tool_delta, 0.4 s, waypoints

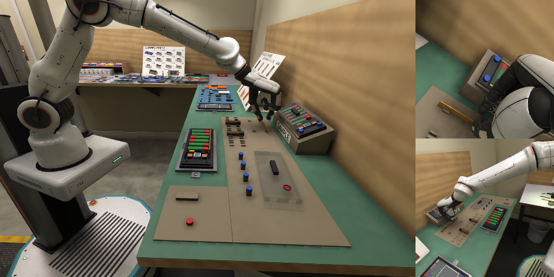R 237 273 731, 16 99 0, 99 -16 -3, 2, tips 22 49 176, 22 84 179, 9 62 105, -14 57 94, -30 56 84. Base. Camera 1143, 0 46 89, 100 -1 0

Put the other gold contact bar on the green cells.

R500497523500498501501t500499500i500501500m500500499r500500499l500500500 B500500500
